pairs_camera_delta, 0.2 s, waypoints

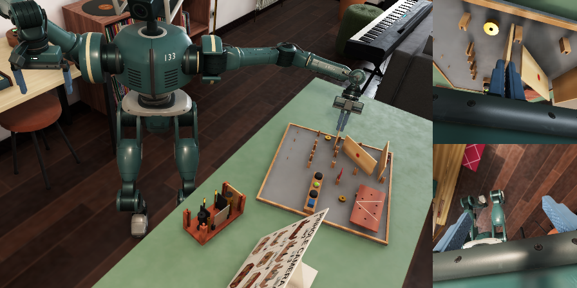R -469 -152 1016, -7 75 65, -99 1 -12, 110. L 500 -65 1485, -25 95 20, 92 30 -25, 4. Base. Camera 976, 7 -75 -65

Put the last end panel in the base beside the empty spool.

L: position x=+0 y=+0 z=+0 grip=-4 | base forward=+0 left=+0 turn_left=+0.0
